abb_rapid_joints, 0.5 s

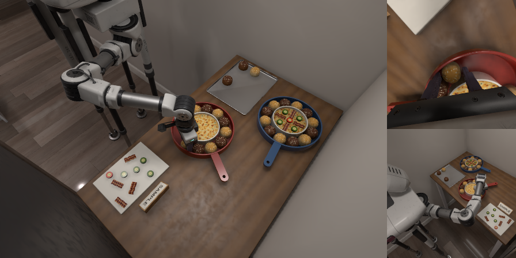R joints 69 104 -91 104 -77 85 148, 717 -144 38, 1 -1 -100, -91 42 -1, 51. Torso joints 574. Camera 1032 -456 830, -36 40 -84, 75 66 0
MoveAbsJ [69.2,104.2,-91.3,103.6,-76.9,85.3,148.4], vmax, fine, tool0;
g_MoveTo 51.2;
Set_torso [573.7];

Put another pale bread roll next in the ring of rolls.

MoveAbsJ [69.2,105.8,-89.2,103.0,-74.8,87.0,147.5], vmax, fine, tool0;
g_MoveTo 62.2;
